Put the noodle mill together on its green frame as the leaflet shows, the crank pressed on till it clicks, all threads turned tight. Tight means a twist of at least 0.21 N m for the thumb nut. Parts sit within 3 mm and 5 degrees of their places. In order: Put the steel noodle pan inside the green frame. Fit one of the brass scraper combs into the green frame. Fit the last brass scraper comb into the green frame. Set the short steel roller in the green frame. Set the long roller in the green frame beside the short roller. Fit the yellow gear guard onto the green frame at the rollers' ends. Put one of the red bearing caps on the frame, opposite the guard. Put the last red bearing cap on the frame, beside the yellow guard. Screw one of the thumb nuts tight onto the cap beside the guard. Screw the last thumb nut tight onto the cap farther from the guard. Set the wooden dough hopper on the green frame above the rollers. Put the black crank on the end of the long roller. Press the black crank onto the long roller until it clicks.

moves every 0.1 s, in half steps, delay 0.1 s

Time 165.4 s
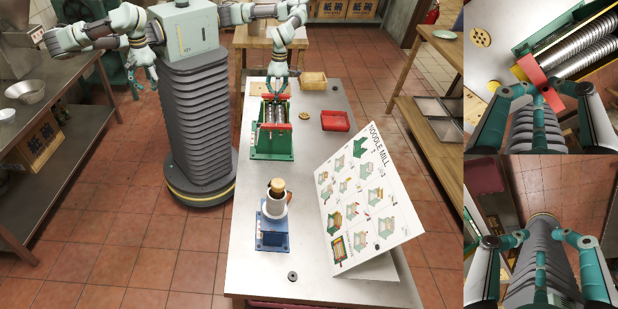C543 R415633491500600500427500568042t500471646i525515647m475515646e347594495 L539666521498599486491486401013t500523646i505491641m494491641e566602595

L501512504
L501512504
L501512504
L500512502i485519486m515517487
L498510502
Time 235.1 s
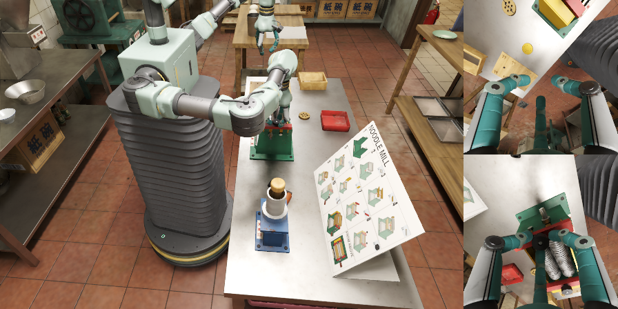C543 R535666475500600500439500579031t500476645i521511646m479511646e503614413 L528633562500600500455500411040t500528646i524486647m476486647e500590624

R498496498500342500500i501501501m499502501
R498498498500344500500t500498500i501501500m499501500
R498498498502344500500e499474504
R498498498502344500500t500499500m499500500
R498498498502342500500
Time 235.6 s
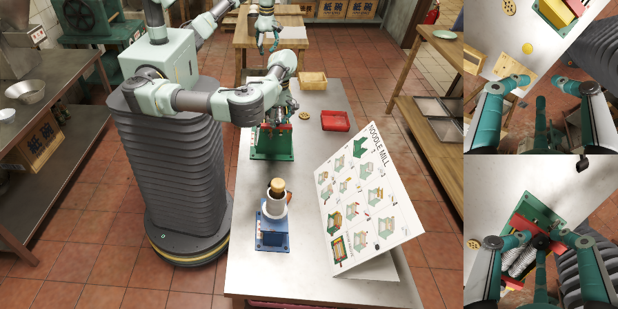C543 R535666475500600500401500486036t500474646i523513646m478513646e502606413 L528633562500600500455500411040t500528646i524486647m476486647e500590624

R498496498500342500500
R496496499500342500500
R496496499500342500500
R498498498500342500500
R498498498500342500500
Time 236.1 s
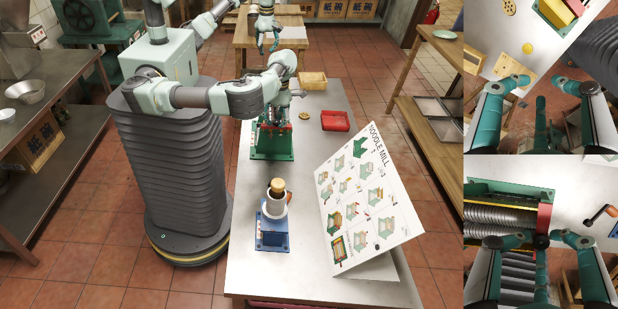C543 R534666475500600500463500407036t500474646i523513646m478513646e501601413 L528633562500600500455500411040t500528646i524486647m476486647e500590624

R498498498500342500500
R498498498500342500500e499486506
R498498498502342500500
R496498499500342502500
R498496498500342500500t500503500i496498500m503498500
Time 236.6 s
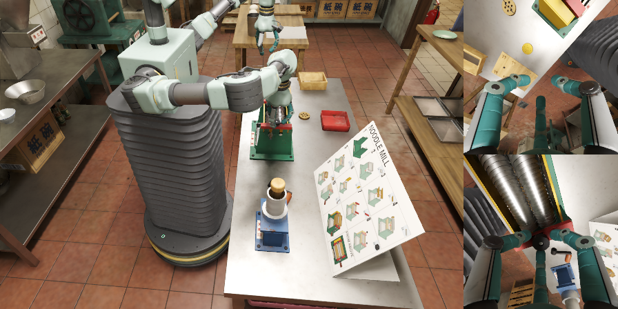C543 R535666475500600500563500422036t500474646i523513646m478513646e501596414 L528633562500600500455500411040t500528646i524486647m476486647e500590624

R498496498500342500500t500504500m504498500
R498498498500350500500i496498500m504498500
R496498499500390500500t500504500i496498500m504498500
R498498498500444500500t500504500m503498500
R498498498500522500500t500501500i498499499m503499499
